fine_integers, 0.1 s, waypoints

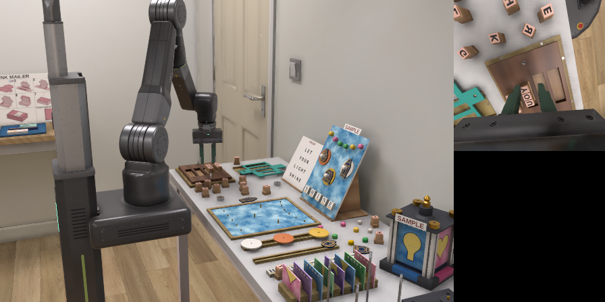R 349 267 77, 0 0 -100, -97 25 0, 30. Base. Camera -217 -1478 653, 33 90 -28, 94 -35 -1
34902,26661,7713,-19219,24799,13,3004,0,0,0

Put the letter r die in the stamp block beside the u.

31989,18107,6964,-13487,28392,11,3004,22,-46,4
